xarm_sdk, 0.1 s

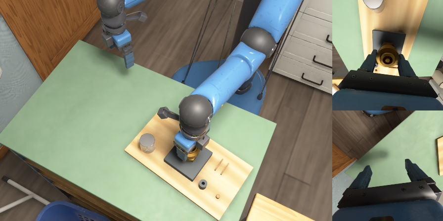R 544 -38 121, 0 0 -100, 0 100 0, 94. L 561 358 105, 0 0 -100, -98 -22 0, 58. Camera 813 593 957, -28 -39 -88, -81 59 0
right.set_servo_cartesian([543.7, -38.4, 121.3, -180.0, 0.0, 180.0])
right.set_gripper_position(850)
left.set_servo_cartesian([560.9, 357.9, 105.2, -180.0, 0.2, -77.5])
left.set_gripper_position(527)

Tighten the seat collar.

right.set_servo_cartesian([543.7, -39.0, 121.3, -180.0, 0.0, 180.0])
left.set_servo_cartesian([560.6, 357.0, 104.9, -180.2, -0.2, -103.0])
left.set_gripper_position(437)
